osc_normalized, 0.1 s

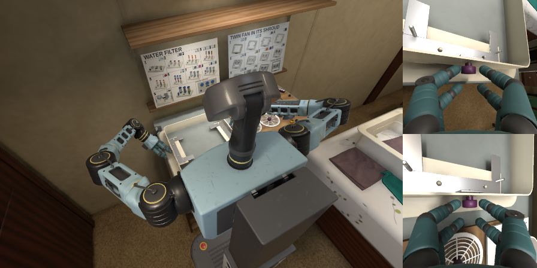R 470 -286 47, 44 34 -83, 89 -4 46, 29, tips 18 -22 131, 19 23 131, -19 18 130, -19 -18 130. L 483 137 45, -41 -51 -76, -89 3 46, 30, tips 18 23 131, 19 -23 131, -19 -21 130, -19 21 130. Base. Camera -188 204 828, 64 -27 -72, -44 -90 -6

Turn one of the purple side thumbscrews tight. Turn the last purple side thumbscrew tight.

[0.004, -0.003, -0.004, -0.001, -0.039, 0.003, 0.66, 0.000, 0.000, 0.000, 0.000, 0.000, 0.000, 0.000, 0.000, 0.000, 0.000, 0.000, 0.000, -0.001, -0.001, -0.004, 0.000, 0.045, 0.001, 0.62, 0.000, 0.000, 0.000, 0.000, 0.000, 0.000, 0.000, 0.000, 0.000, 0.000, 0.000, 0.000, 0.000, 0.000, 0.000]
